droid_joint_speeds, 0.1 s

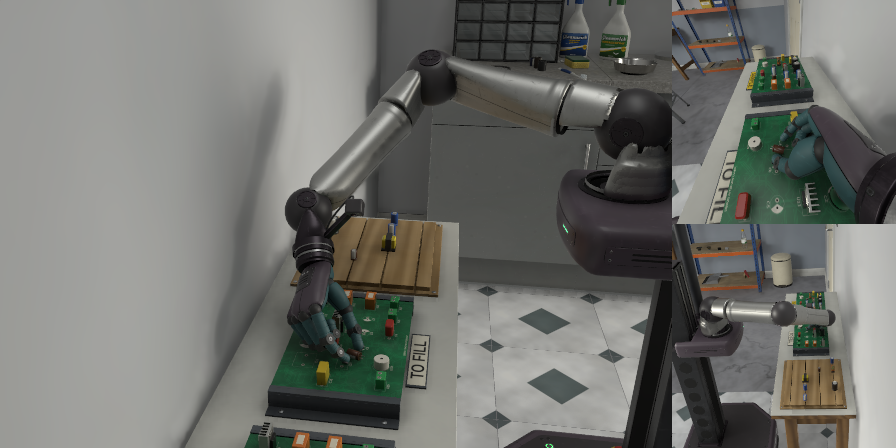R joints 23 83 59 82 -12 46 -44, 471 275 26, -59 25 -76, 37 93 3, 13, tips 15 27 124, 15 67 125, 6 43 74, -10 40 66, -21 39 59. Torso joints 642. Base. Camera 347 1111 586, 15 -91 -39, -99 -17 -1

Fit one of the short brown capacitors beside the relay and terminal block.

[0.00, 0.00, 0.00, 0.00, 0.00, 0.00, 0.00, 0.87, 0.001, 0.007, 0.010, 0.000, 0.000, 0.000, 0.000, 0.000, 0.000, 0.000, 0.000, 0.000, 0.000, 0.000, 0.000, 0.000, 0.000, 0.000, 0.00]
